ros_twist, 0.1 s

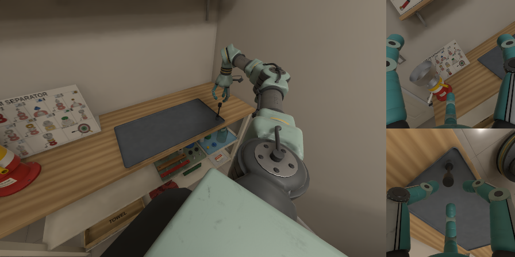R 366 -720 188, 0 0 -100, -6 100 0, 43, tips 0 -29 146, 26 15 147, -25 15 147. L 440 185 518, 80 -60 -9, -60 -80 3, 142, tips 0 82 147, 71 -41 147, -71 -41 147. Base. Head -52 45. Camera 74 -66 618, 43 -55 -71, -79 -62 0

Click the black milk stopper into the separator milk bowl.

right_twist: {linear: {x: 0.002, y: -0.010, z: -0.035}, angular: {x: 0.01, y: 0.00, z: -0.05}}
right_gripper: {position: 0.042}
right_thumb: {thumb_x: 0.000, thumb_y: 0.000, thumb_z: 0.000}
right_index: {index_x: 0.000, index_y: 0.000, index_z: 0.000}
right_middle: {middle_x: 0.000, middle_y: 0.000, middle_z: 0.000}
left_twist: {linear: {x: 0.000, y: 0.000, z: 0.000}, angular: {x: 0.00, y: 0.00, z: 0.00}}
left_gripper: {position: 0.142}
left_thumb: {thumb_x: 0.000, thumb_y: 0.000, thumb_z: 0.000}
left_index: {index_x: 0.000, index_y: 0.000, index_z: 0.000}
left_middle: {middle_x: 0.000, middle_y: 0.000, middle_z: 0.000}
cmd_vel: {linear: {x: 0.000, y: 0.000}, angular: {z: 0.00}}
head: {pan: 0.00, tilt: 0.00}
